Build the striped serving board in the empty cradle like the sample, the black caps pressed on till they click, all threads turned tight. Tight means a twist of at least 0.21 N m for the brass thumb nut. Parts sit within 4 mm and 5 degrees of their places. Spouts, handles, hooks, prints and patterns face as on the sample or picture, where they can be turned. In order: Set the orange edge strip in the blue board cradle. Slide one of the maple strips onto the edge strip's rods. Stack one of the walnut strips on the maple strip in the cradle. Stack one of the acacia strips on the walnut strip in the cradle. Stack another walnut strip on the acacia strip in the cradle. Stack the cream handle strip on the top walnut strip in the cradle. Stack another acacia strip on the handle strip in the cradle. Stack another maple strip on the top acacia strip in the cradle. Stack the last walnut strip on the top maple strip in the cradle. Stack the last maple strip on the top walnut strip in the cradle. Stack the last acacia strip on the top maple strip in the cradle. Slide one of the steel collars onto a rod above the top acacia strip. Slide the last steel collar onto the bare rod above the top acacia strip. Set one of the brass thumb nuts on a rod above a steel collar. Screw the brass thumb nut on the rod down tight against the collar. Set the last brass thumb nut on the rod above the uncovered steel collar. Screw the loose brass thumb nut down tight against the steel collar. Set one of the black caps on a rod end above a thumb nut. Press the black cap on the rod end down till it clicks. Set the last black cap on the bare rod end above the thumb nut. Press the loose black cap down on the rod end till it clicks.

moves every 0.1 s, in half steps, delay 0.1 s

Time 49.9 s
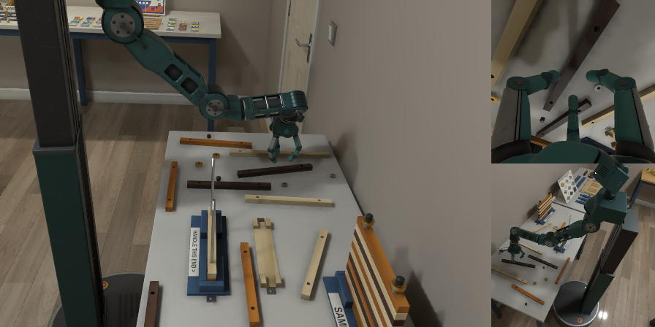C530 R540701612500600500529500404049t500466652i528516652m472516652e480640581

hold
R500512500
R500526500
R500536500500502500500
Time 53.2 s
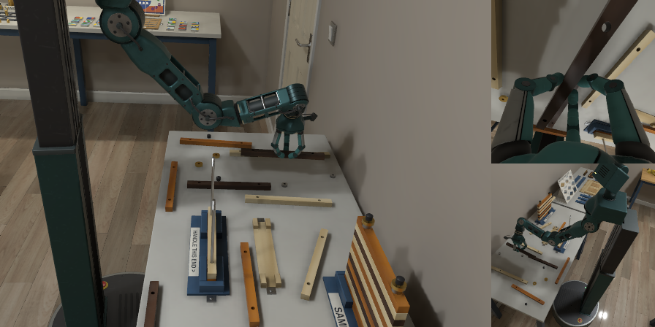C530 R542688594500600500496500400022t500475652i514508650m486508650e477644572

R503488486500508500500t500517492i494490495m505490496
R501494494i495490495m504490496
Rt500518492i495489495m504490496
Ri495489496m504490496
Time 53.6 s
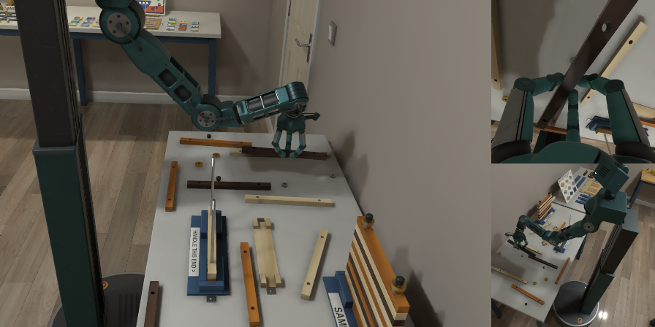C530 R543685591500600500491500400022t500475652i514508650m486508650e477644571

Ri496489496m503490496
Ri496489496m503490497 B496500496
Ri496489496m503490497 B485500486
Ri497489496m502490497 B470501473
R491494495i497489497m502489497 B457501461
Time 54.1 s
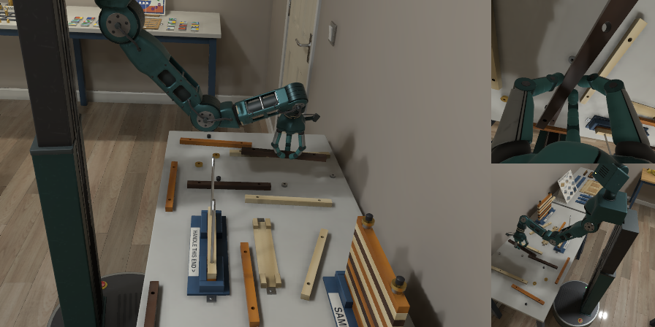C530 R542686588500600500489500401022t500475652i514508650m486508650e475644569

Ri497489497m502489497 B448502454
R492494497i497489497m502489497 B444502450
Ri497489496m502489497 B446502452
Ri497489496m502489497 B453502458
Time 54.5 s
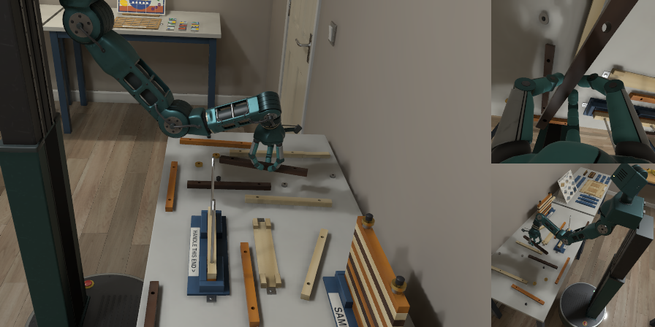C530 R518685562500600500474501403022t500475652i514508650m486508650e447644552

Ri497489496m502489497 B465501467
Ri497489496m502489497 B480500481
Rt500519491i497489496m502489497
R508504503i497489496m501489497
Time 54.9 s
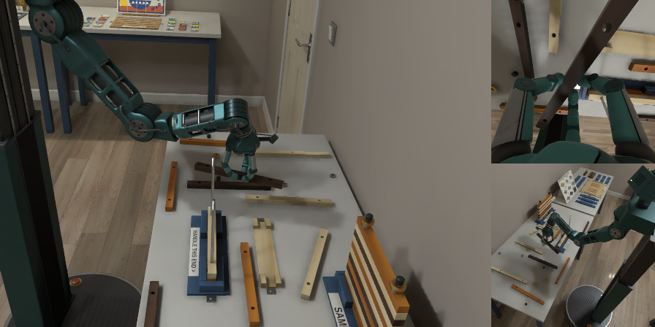C530 R504685550501600500466501406022t500475652i514508650m486508650e436644547

Ri497489496m501489497
Ri497489496m502489497
Ri497489496m502489497
Ri497489497m502489497
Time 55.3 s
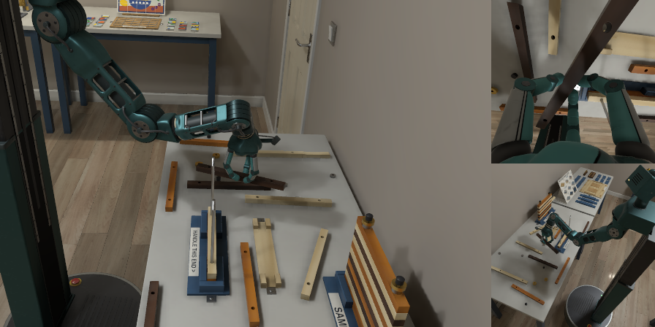C530 R506686551500600500466500406022t500475652i514508650m486508650e436644548

Ri497489497m502489497
Ri497489497m502489497
Ri497489496m501489497
Ri497489496m502489497
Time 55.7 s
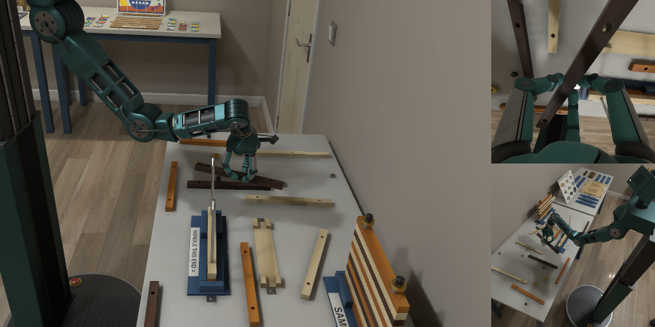C530 R505685551500600500466500406022t500475652i514508650m486508650e436644548

R498494496500502500500i497489496m502489497
R497482486500510500500i497489496m502489497
R497466472500522500500i497489496m502489497
R498446458500534500500i497489496m502489497
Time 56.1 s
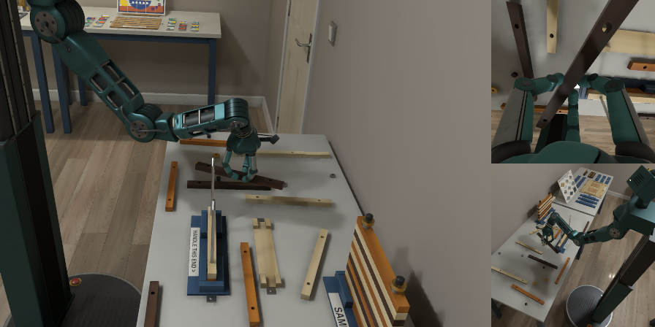C530 R505684549500600500463500407022t500475652i514508650m486508650e436644547

R496430444500542498500i497489497m502489497
R493418432502552498500i497489497m502489497
R488412425502556500500i497489497m502489497
R482410419502558500500i497489496m502489497
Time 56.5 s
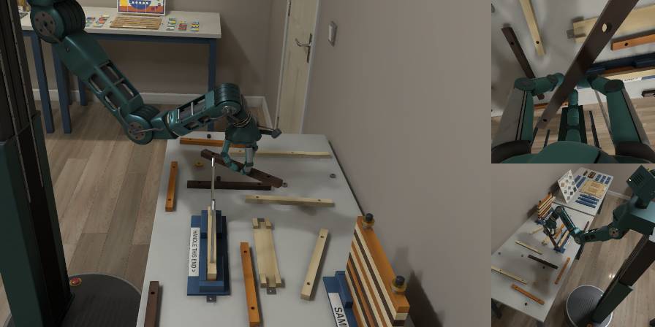C530 R503667535502600501431502427022t500475652i514508650m486508650e437642540

R473416416502558498500i497489496m502489497
R461426412503556494500i497489496m502489497
R450440409503552490500i497489496m502489497
R441454412503546486500i497489496m502489497
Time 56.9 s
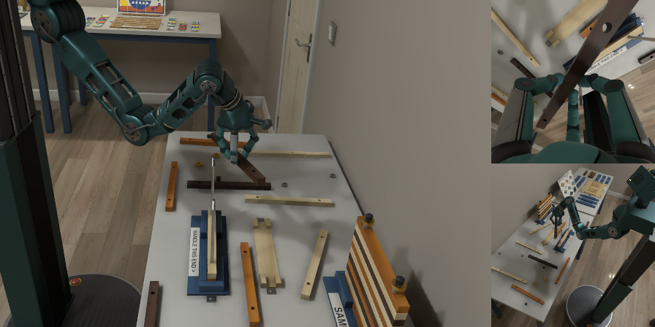C530 R498651519505600502409505459022t500475652i514508650m486508650e436640532

R440466420503538488500i497489496m502489497
R447478437504528496500i497489497m502489497
R457490456500518504500i497489497m502489497
R471508473499512512500i497489497m502489497
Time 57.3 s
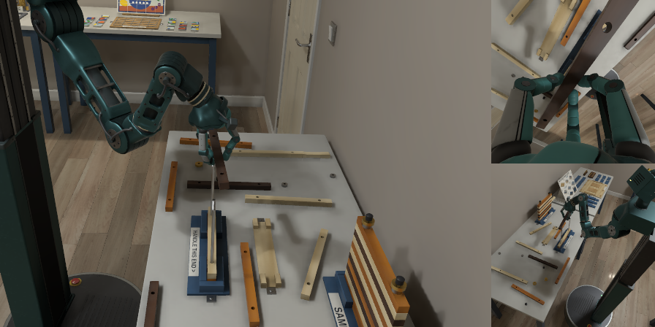C530 R485643502514599502402514487022t500475652i514508650m486508650e429641523

R484524484497506514500i497489496m502489497
R493528493499502510500i497489496m502489497
R498524498498500504500i497489496m502489497
Ri497489496m502489497
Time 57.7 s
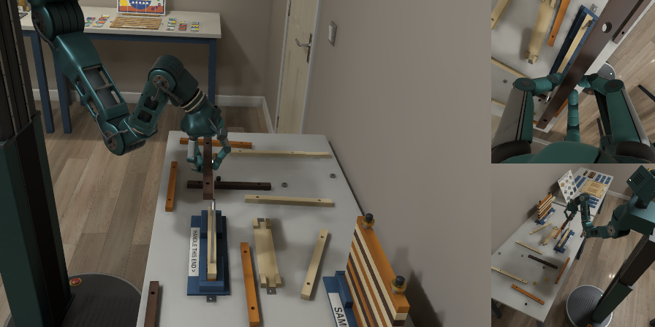C530 R481647497505600501400505493022t500475652i514508650m486508650e427642522

Ri497489496m502489497
Ri497489496m502489497
R500500502i497489497m502489497
R502500502i497489497m502489497
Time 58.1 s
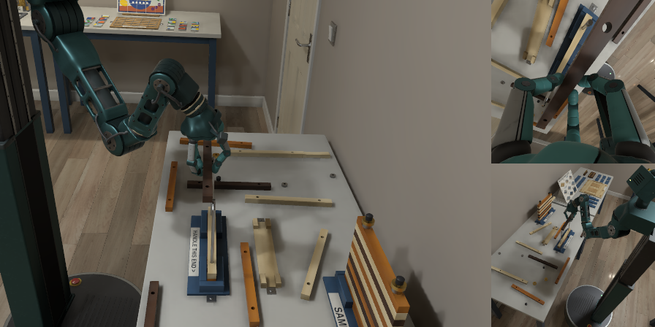C530 R480648497505600500400505493022t500475652i514508650m486508650e427642523

R506502501i497489497m502489497
R508504501502502500500i497489496m502489497
R510504501i497489496m502489497
R510504501502500500500i497489496m502489497
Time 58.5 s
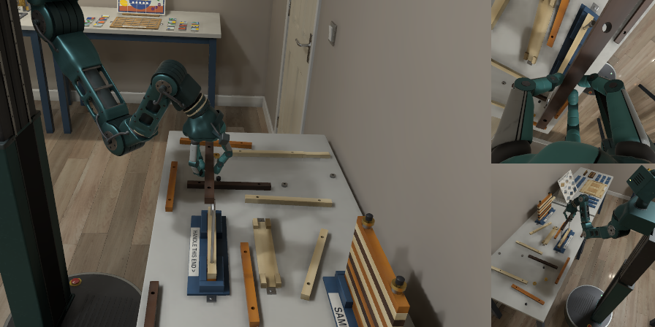C530 R482649497505600501400505494022t500475652i514508650m486508650e427642523

R510504501i497489496m502489497
R510504501i497489496m502489497
R508504501502502500500i497489496m502489497
R504506502i497489497m502489497
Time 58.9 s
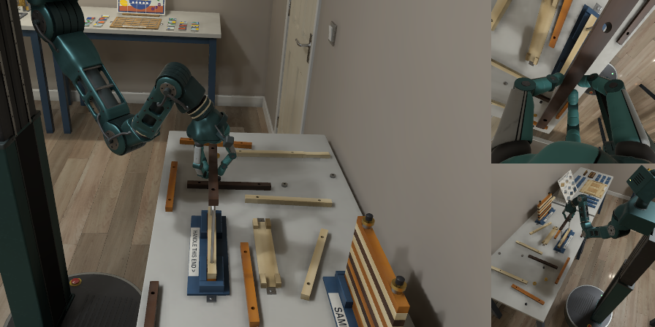C530 R484650498505600502400505494022t500475652i514508650m486508650e428642523

R502508500500500500500i497489497m502489497
R500510500i497489497m502489497
R500510500i497489496m502489497
R500510500i497489496m502489497
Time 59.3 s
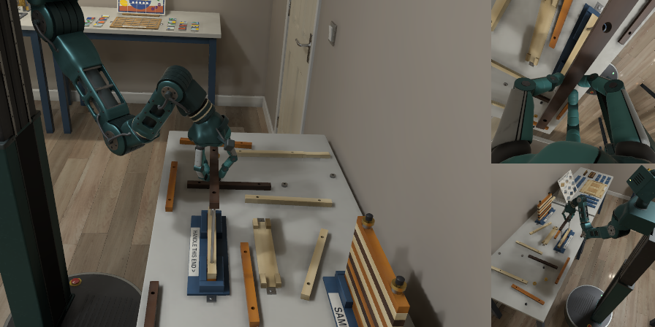C530 R485652498505600502400505494022t500475652i514508650m486508650e427643524

R500510500i497489496m502489497
R500510500i497489496m502489497
R500510500i497489496m502489497
Ri497489496m502489497
